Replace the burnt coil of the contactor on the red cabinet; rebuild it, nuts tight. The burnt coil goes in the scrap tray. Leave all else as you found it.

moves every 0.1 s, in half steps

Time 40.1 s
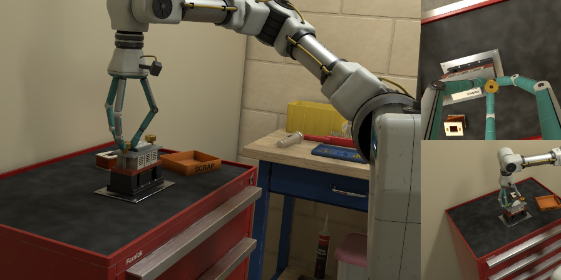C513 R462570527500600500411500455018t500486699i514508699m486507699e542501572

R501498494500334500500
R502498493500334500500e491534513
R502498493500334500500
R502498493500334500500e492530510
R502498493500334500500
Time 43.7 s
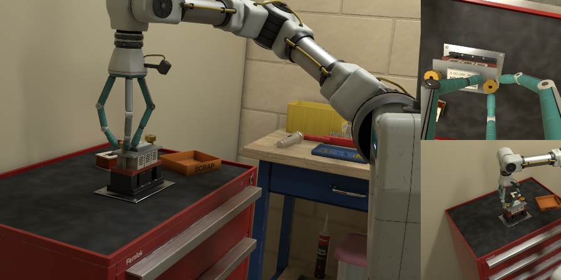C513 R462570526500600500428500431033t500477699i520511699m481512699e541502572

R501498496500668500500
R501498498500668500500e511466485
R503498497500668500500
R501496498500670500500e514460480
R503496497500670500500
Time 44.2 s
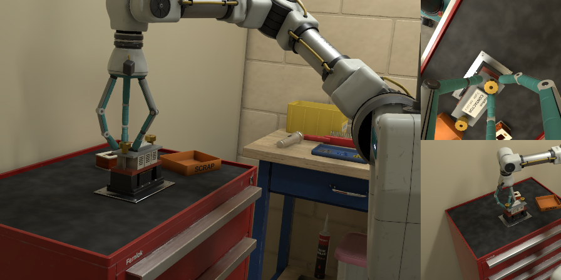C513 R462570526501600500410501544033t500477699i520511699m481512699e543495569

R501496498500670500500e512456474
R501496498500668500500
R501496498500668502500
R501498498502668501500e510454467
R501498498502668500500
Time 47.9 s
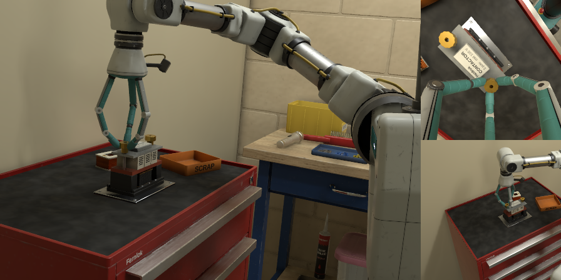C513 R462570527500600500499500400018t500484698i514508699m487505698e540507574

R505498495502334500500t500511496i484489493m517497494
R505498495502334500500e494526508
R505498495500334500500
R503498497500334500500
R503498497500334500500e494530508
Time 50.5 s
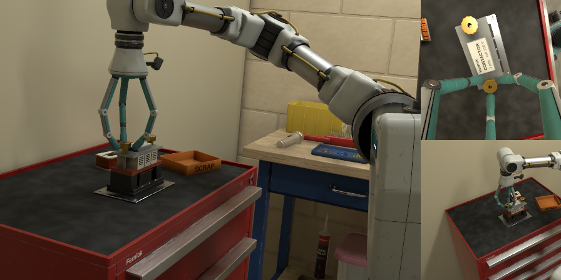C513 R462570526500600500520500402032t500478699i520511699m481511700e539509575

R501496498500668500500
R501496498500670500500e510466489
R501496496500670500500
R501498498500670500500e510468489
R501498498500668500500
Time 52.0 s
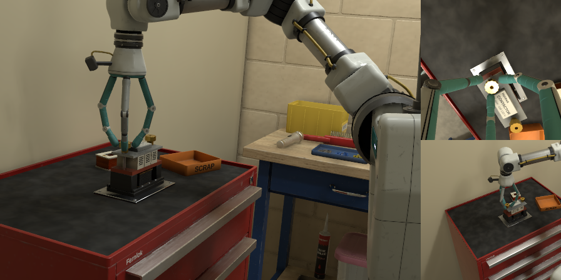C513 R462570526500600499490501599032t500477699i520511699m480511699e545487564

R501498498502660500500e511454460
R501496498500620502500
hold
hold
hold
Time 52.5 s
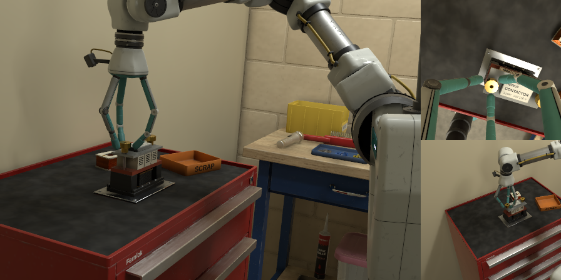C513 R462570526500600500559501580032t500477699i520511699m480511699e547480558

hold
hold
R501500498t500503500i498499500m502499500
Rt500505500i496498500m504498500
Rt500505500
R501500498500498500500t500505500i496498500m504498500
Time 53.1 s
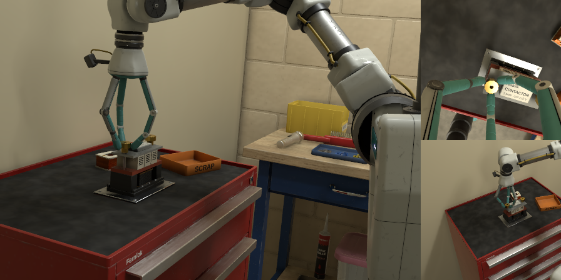C513 R462570526500600500560501580024t500482699i517510699m484509699e547480558

R503498497500486500500t500502500i498499500
R503498497500464500500t500506498i492496497m507496497
R503498497502424500500t500509496i487492495m512493495
R501498498502386500500t500510496i487492495m512493495e489538531
R501496498500356500500t500509497
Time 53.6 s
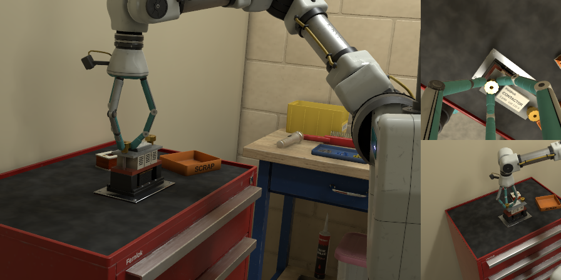C513 R462570526500600500532500595019t500485698i514509699m486508699e546484561

R501496498500342500500e488548536
R501496498500336500500i489492496m512495496
R501496498500336500500e489544530
R501496496500336500500
R501496496500334500500
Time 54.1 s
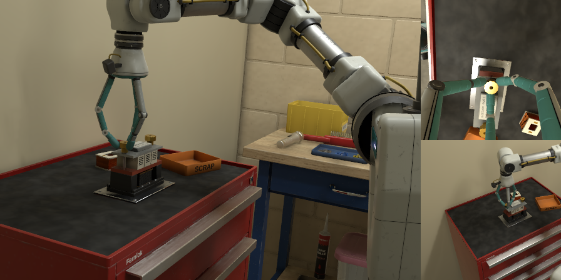C513 R462570526500600500426500567019t500485698i514509699m485508699e544492567

R501498496500334500500t500509497m514494495e487544524
R501498496500334500500i490492496m513495496
R501496496500334500500t500510497i488491495m515494495e490538517
R501496496500334500500t500512496i487490494m517493494
R501498496500334500500t500513496i485489494m519492493e489538515
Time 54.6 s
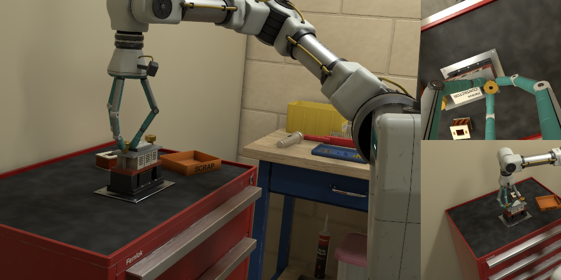C513 R462570526500600500406500465018t500485698i514508698m486507699e542500571

R501496496500334500500
R501496496500334500500e491536514
R501498496500334500500
R501498494500334500500e490532511
R502498493500334500500
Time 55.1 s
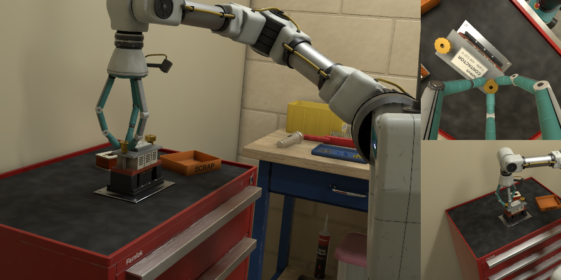C513 R462570527500600500489500401018t500484699i514507699m486507699e540507574

R502498493500334500500e492528508
R503498495500334500500
R502498493500334500500i484492494m517492494e494528508
R502498493500334500500
R503498495500334500500
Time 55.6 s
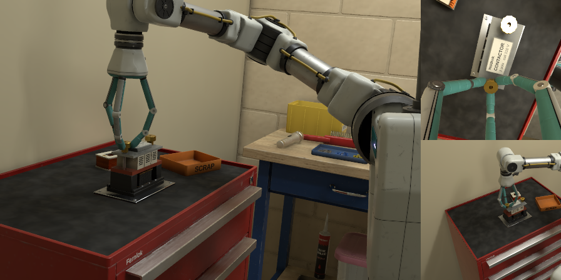C513 R462570527500600500583500444018t500484699i514507699m487507699e538512575

R503498495500334500500e494532508
R503498495500334500500
R503498495500342500500e495524505
R503498495500382500500
hold
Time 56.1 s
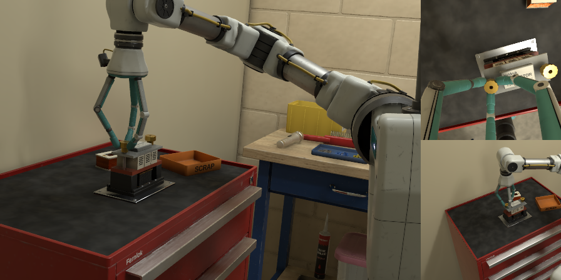C513 R462570526500600500592500539018t500485699i514507699m487507699e536517576

hold
hold
hold
hold
R503496495500504500500t500510497i487493495m513493495
R503496495500514500500t500503499i496498499m504498499
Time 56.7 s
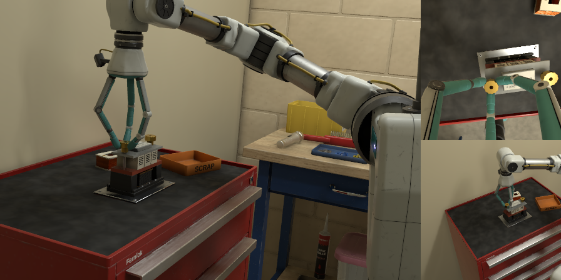C513 R462570526500600500589500546018t500485699i515507699m487507699e536517576

R503496495500554500500t500499500i501500500m499500500
R503496495500596500500t500499500i501501500m499501500e508484500
R503496497500632500500t500498500i501501500m498501500
R501496498500648500500t500498500i500502500m498501500
R501496498502656500500t500496500i502502500m497501500e510478498
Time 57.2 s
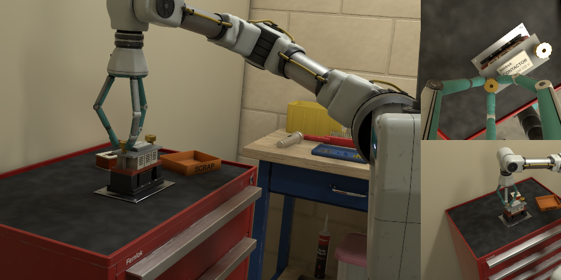C513 R462570526500600500599500489024t500482699i517509699m485509699e537514576

R501498498500658500500
R501498498500658500500m498501500e509474496
R501498498500658500500m498501500
R501498498500658500500t500499500i500501500e509472494
R501498498500658500500m498501500
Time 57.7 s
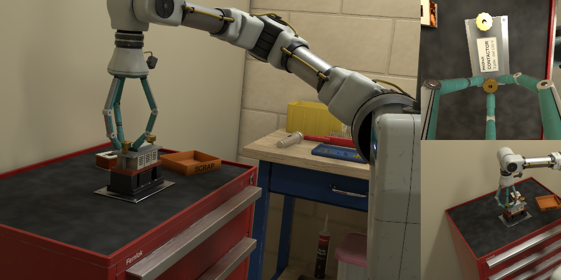C513 R462570526500600500540500409030t500479699i519510699m481511699e539510575

R501496498500658500500i501501500e508470492
R501496498500658500500
R501496498500658500500
R501498498500658500500e508472490
R501498498500658500500
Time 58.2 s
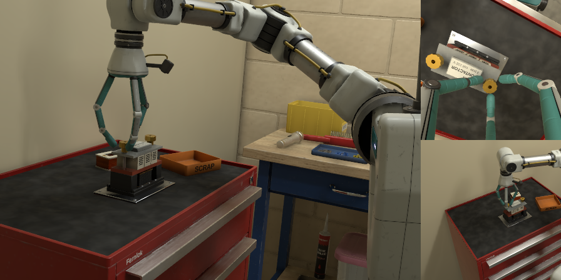C513 R462570526500600500441500419033t500478699i520512699m480511699e541504573

R503498497500658500500e509468487
R503496497500658500500
R501496498500650500500e509468487
R501498498500612500500
R501498498500566500500t500499500
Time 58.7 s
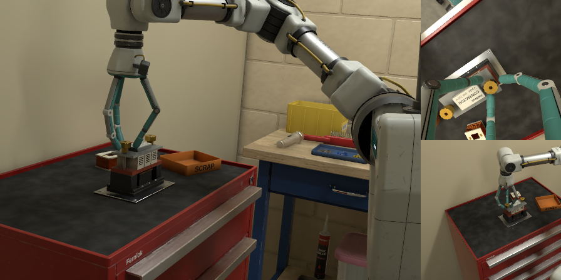C513 R462570526500600500400500498033t500478699i520512699m480511699e542497570

hold
hold
hold
hold
Rt500501500i498499500m502499500
R501498498t500503500i496498500m504498500
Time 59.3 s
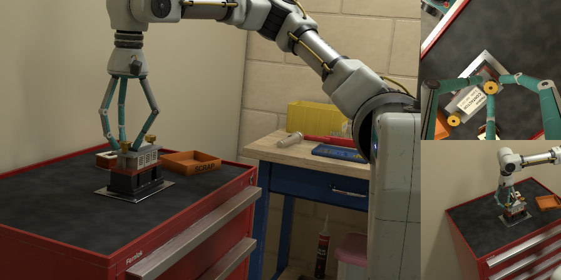C513 R462570526500600500402500518032t500477699i519511699m481511699e543497570

hold
R501500498500498500500t500503500i496498500m503498500
R501498498500484500500t500503500i496498500m503498500
R501498498500464500500t500503500m503498500
R501498496500422500500t500503500m499501500e496520509
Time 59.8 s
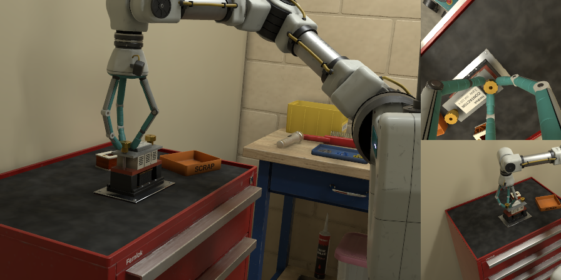C513 R462570526500600500400500508022t500482699i514509700m484508699e542497570

R501498496500384500500t500501500i497498499m503499499
R501498496500354500500t500504499i492495497m509496497e491534514
R501496498500338500500t500507497i488493495m515492495
R503496497500332500500t500509497i488491495m514492495e491536514
R503496497500330502500t500508497i491493496m511494496
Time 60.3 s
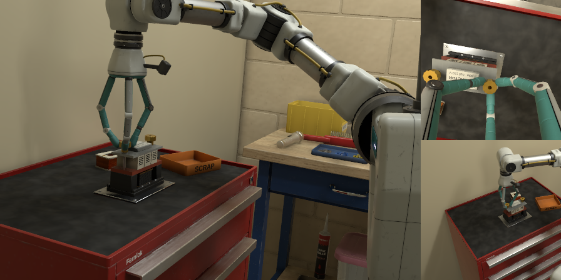C513 R462570526500600500437500422019t500483698i512508699m486508699e541503573

R503496497500330502500i490492496m511494496e493532512
R501496498500332502500i491493497m510494497
R501494498500332500500e490532509
R501496498500330500500
R500496498502330500500i490492496m510494496e491528506
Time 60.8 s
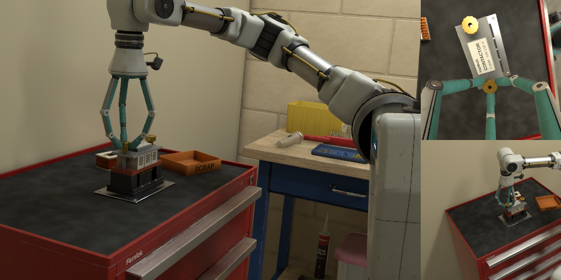C513 R462570526500600500542500409019t500483698i512508699m487507699e539509575

R500496498500330502500
R499494496500330502500t500509498i489491495m511493496e493526506
R499492496500330500500t500510497i487490494m512491495
R501490496500330500500t500512496i484490493m513489494e493524504
R501490496500338500500e493524504
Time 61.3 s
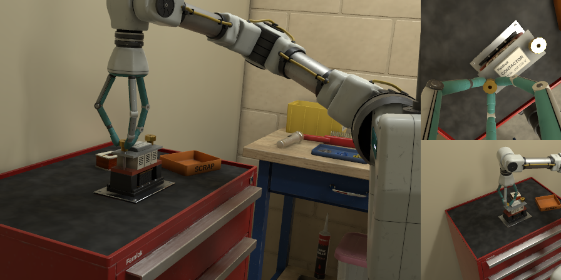C513 R462569526500600500600500499018t500483698i513508699m487508699e537515576

R501492496500380500500e497514503
R501494496500428502500i485489494e499512504
hold
hold
hold
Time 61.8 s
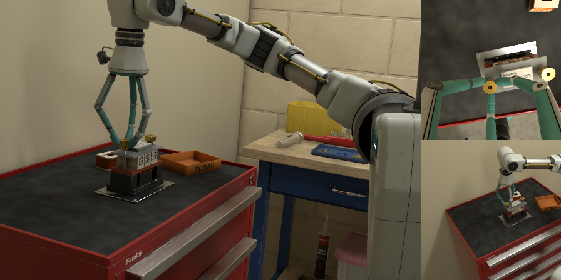C513 R462569527500600500592500540018t500483698i512508699m487508699e537516576

R501496494500500500500
R501494494m513488494
R501482494500504500500
R502468493500512500500
R506454484500542500500
R514450474500576500500e506466490
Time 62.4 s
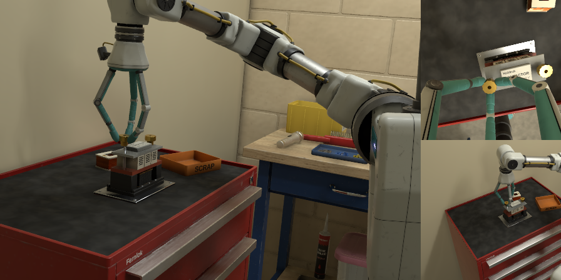C513 R462566526500600500594500535018t500482698i512507699m486507699e536515575

R525470459500608500500t500507498i492493496m508492496e508466492
R533496449500626500500e514470497
R539524441500636500500t500510497i491492496m510492496e512478499
R539542441500640500500t500512496i489492495m512492495e510480498
R538552443500644500500t500514496i488491495m513491495e510484500
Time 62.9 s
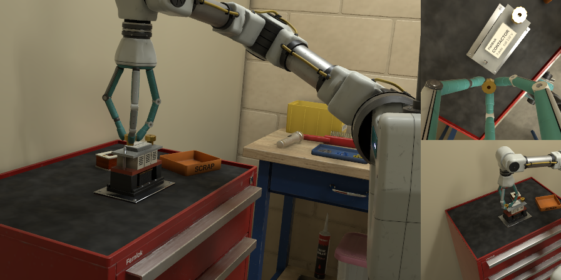C513 R467565517500600500591500458018t500482698i512506698m486506699e538509574

R536556446500644500500e506488499
R533560449500644500500i488490495m513490494e504492499
R531562451500644500500t500513496e501490496
R530566454498644500500e499492494
R528568456498644500500e499492494
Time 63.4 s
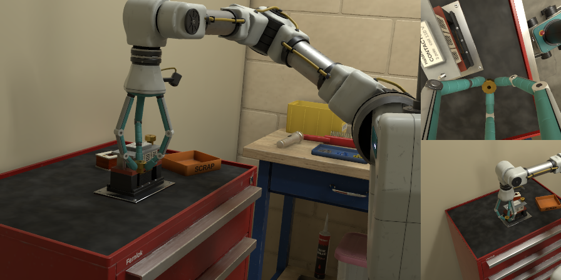C513 R473577508500600501519501402018t500482698i512506699m486506698e538506572

R525572461498642500500e494494491
R523572468500636498500e492498492
R515564476500608498500e493502496
R509554486500574500500
R504540493500540500500
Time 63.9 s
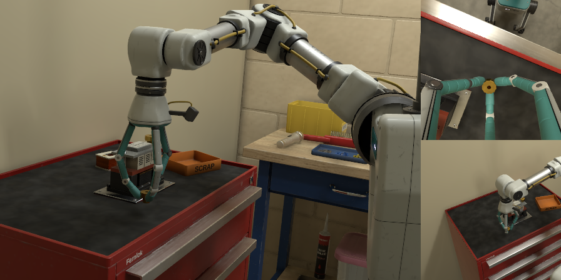C513 R477591502500600500442500419018t500482698i512506699m486506698e536505570

R503530497t500508498i494493497m507493497
R503518497
Rt500510497
hold
hold
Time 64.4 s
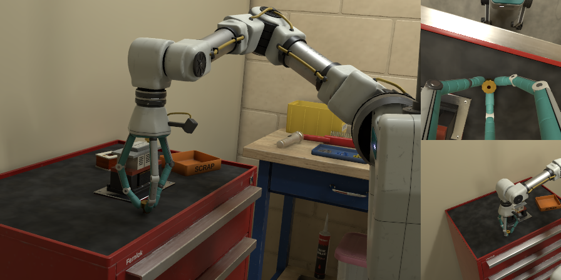C513 R477595502501600500435500424019t500482699i513506699m486506699e536506570

hold
Rt500505499i497497499m503496499
Rt500499500i499500500m500500501
Ri501500500m499500500
Rt500498500i502501500m499501500
Rt500498500i502501500m498501499
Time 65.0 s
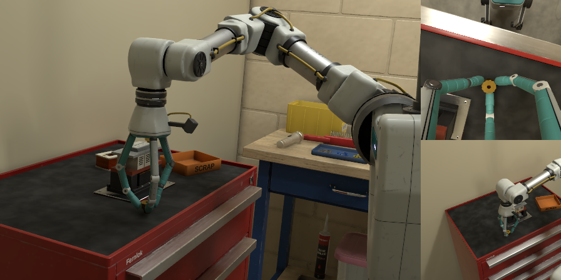C513 R477595502501600500436500424022t500479699i514507699m485507699e536506570

Rt500498500i503501500m498501500
Rt500497500i505503500m495503500
Rt500498500i505504500m496504500
Ri504503500m497504500
Ri502502500
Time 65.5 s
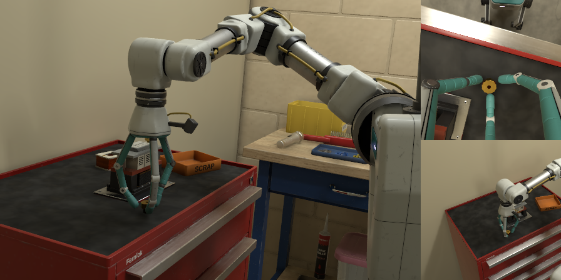C513 R477595502501600500436500424034t500476699i520511699m480511699e536506570

Rt500500501m499501501
hold
R501492498
R501484498
R501468498500510502500
R500450500500526502500
R500434510500556502500e524464498
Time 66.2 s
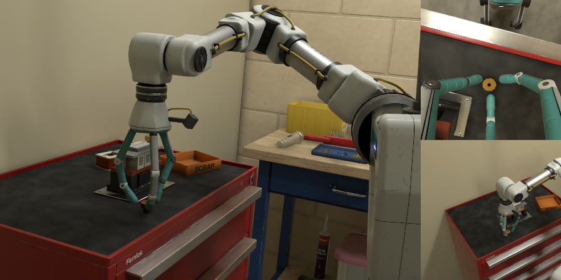C513 R477592502500600500432500426035t500476700i521512699m479512700e537505570

R498420525500590500500e537454501
R498416542500616500500e548448505
R497418556500632500500e551454508
R496424567500638500500e554460511
R496428575500640500500e554464512
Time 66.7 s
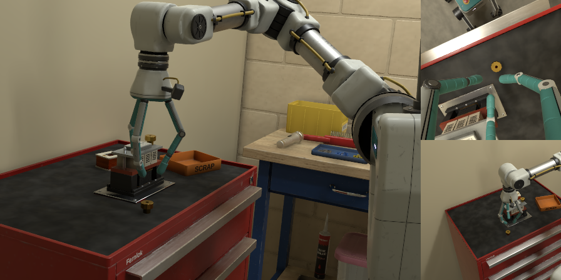C513 R477578509500600500402500479035t500476700i521512699m479512700e545495571

R495434581500642500500e554466510
R494438584500642500500e551470508
R494444586500642500500e549472507
R493450590500642500500e545476506
R494456592502642500500e538488511
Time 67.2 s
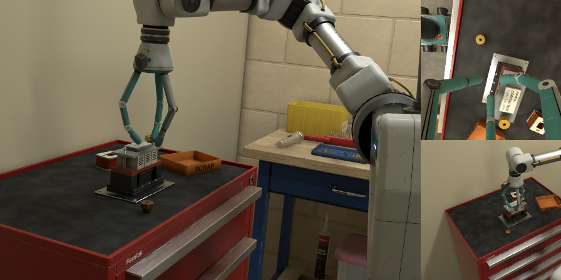C513 R475566527500600499432501573035t500476700i521512699m479512700e555489572

R492462595502642500500e531502517
R492476595502640500500e523518525
R492492595502636500500e520530530
R495514580502624500500e515528527
R498536558502606500500e511522520
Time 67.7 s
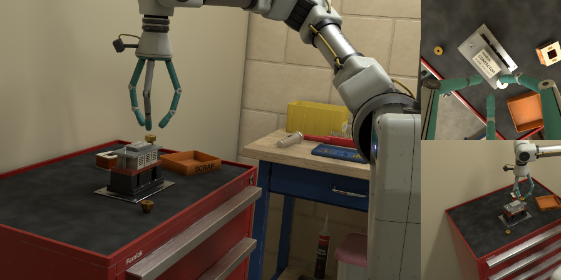C513 R473562545500600499517501599035t500476700i521512699m479512700e560491576

R500546533502578500500
R501546512
R502534501500522500500
R501520498
hold
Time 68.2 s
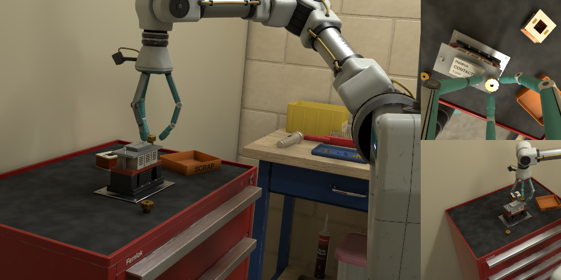C513 R473570550501600499549500587035t500476700i521512699m479512700e560493578

hold
hold
hold
Rt500504500i498499501m503498500
R501500498t500506500i497498501m505497500
Rt500506500i496498501
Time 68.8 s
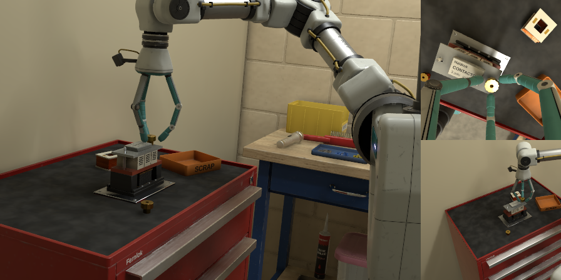C513 R473570550500600499549500587030t500480700i519511700m481511700e560494578

R501500498500498502500t500505500i495497500m505497500
R501500498500486500500t500503499i496498499m503498499
R501498498502472500500t500510496i487493495m512493495
R501498498502460500500t500516494i480488492m520489492
R501496498500452500500t500516494i480488491
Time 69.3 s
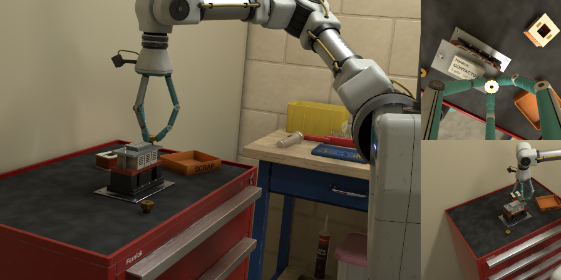C513 R473571550500600500540500592019t500485698i514509699m486507699e560495579

R503496497500448500500t500515495i481487492m520491493
R501496498500444500500e500512508
R501496498500438500500i482486492m520493492
R501496498500428502500i482485492
R501496498500418500500
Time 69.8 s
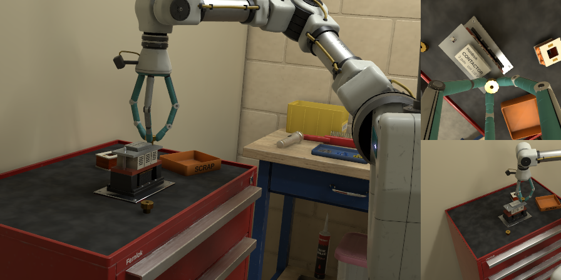C513 R473571550500600500502500600018t500486698i513510699m486505699e560497580

R501496498500412500500m521494492e498520511
R501496496500432500500
R501496496500458500500
Rt500515495i481484491m523493491
Rt500518494i478482490m526492490
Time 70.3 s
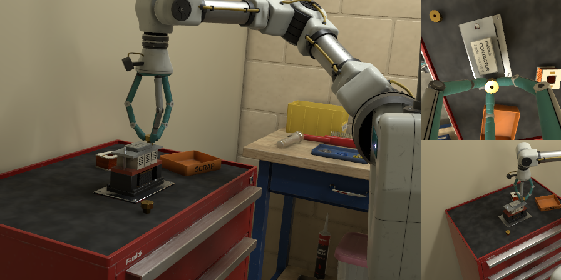C513 R473571550500600500463500593018t500486698i514509699m486506699e559499581

Rt500514495i483484492m521494492
Rt500516494i480482490m524493490
R501496496500492500500t500518494i477481489m527491489
R501496496500452500500i478482489m526491490
R499496496500406500500t500516494i480483490m524492490e498518509
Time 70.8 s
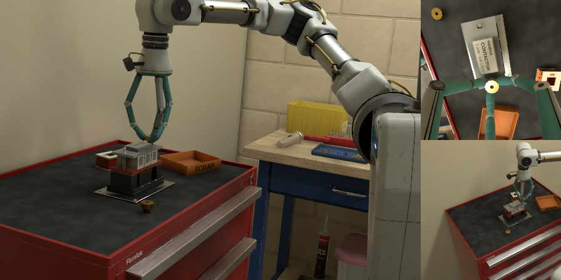C513 R473571550501600500460500592017t500486698i514509699m487507699e559500581

R499496496500368500500t500515495i481483491m523493491
R499496496500350500500t500514496i482484492m522494492
R499496496498342500500e495532514
R501496494498340500500i483484492m521495492
R501496494498338500500t500514495i483485492e497526511
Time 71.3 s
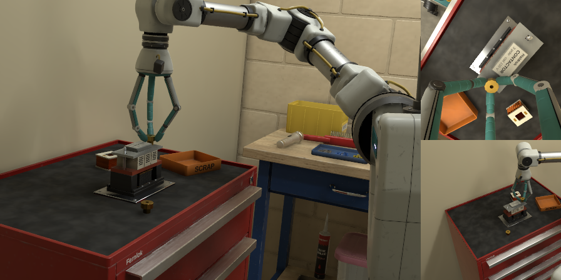C513 R473571550500600500402500519018t500485699i514508699m487507699e558504583

R501496494500338500500
R500496492500338500500m520495493
R502496491500338500500e498526511
R502496491500338500500e496526509
R502496491500336500500e498524509
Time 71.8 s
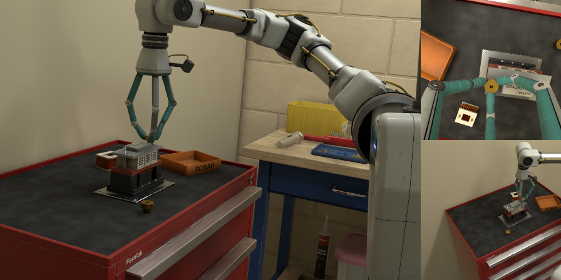C513 R473571550500600500428500431018t500485699i515508699m487507699e557509585

R504496491500336500500e498524509
R504496493500336500500t500514496i484487493m520496493e498524509
R504496493500338500500
R504498493500338500500
R505498495500338500500e498522507
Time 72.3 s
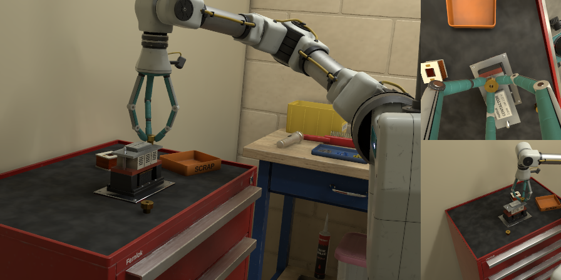C513 R473571550500600500536500407018t500484699i515507699m488507698e556513586

R505498495500338500500i482488492m518496493
R505498495500338500500
R505498497500338500500e495522505
R505498497500338500500t500514495m517495494
R505498497502346500500
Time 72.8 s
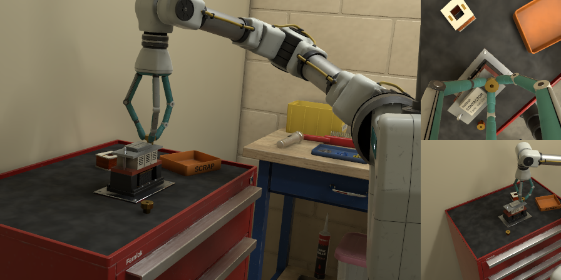C513 R473571550500600500599500486018t500485699i516507699m488507698e555517587

R503498497502386500500
R504498499500432500500e499508502
Ri481489493m516494494
Rt500509497i486492495m510497496
Ri485491494m511496496
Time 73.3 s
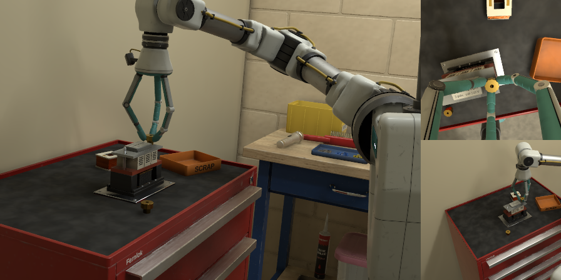C513 R473571550500600500593500536018t500485699i516508699m488507698e554518587

Rt500511496i483490493m514495495
Rt500509497i487492495m511496496
R501496498500504500500t500503499i496497499m504499499
R501494498500514500500t500499500i501500500m500501500
R501494498500556500500t500499500i501501500m499501500
R501496498502600500500t500498500i502501500m498501500e504492499
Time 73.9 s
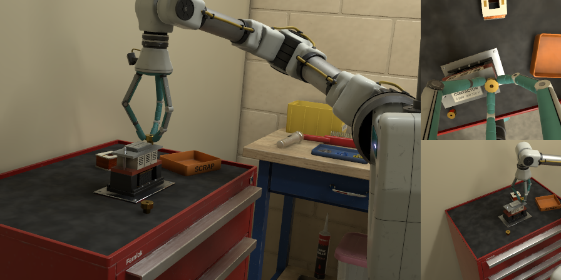C513 R473570550500600499597500523022t500483699i518508699m486508699e554518587

R503496497502636500500t500498500i502501500m498501500
R503496497500654500500t500497500i503502500m497502500e508484498
R501496496500660500500i502501500
R501498496500664500500m498501500e507480496
R501498498500664500500t500498500i500501500m498501500
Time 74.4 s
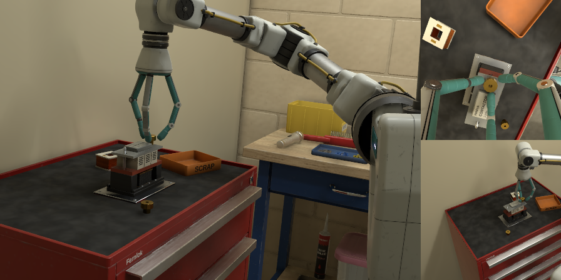C513 R473570550500600500579500438029t500479699i520510699m483510699e555515587

R501498498500664500500m498501500
R501496498500664500500t500498501m498501501e507482496
R501498498500664500500i500501500
R501496498500664500500e507476494
R503498495500664500500
